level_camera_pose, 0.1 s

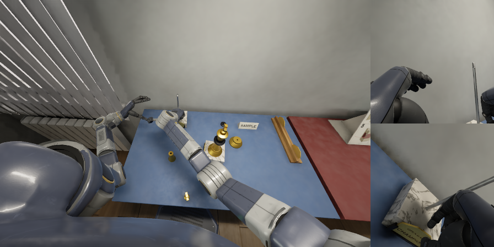R -44 617 470, 23 97 11, 8 -13 99, 7, tips 15 31 125, 16 63 126, 6 43 70, -10 40 64, -21 39 58. L -224 532 495, 86 45 25, -18 71 -68, 96, tips 15 12 123, 21 -106 124, 4 -106 125, -13 -107 122, -28 -104 102. Base. Head 16 53. Camera 1475, 0 81 59, 100 0 0
R489654368523597511508487599007t500500500i500500500m500500500r500500500l500500500 L444633374586545525482571432096t500500500i500500500m500500500r500500500l500500500 B500500500 E500500

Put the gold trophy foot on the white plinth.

R489648362523597511508487599008t500498500i500501500m500500502r500500501l501500502
